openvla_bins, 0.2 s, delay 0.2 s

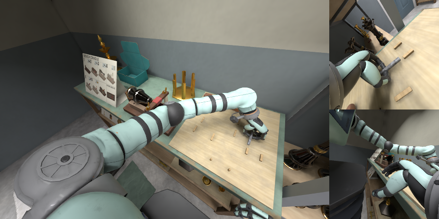R 214 317 295, -69 37 62, -27 -93 25, 54, tips 13 6 105, 18 72 106, 3 73 106. L 389 126 497, 7 73 69, -81 -36 46, 0, tips 14 -30 90, 16 -46 92, 5 -38 53. Base. Head 36 38. Camera 1311, -11 -68 -73

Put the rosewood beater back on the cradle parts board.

128 128 128 128 128 128 171 128 128 128 128 128 128 128 128 128 128 129 129 128 128 128 0 128 128 128 128 128 128 128 128 128 128 128 128 128 128
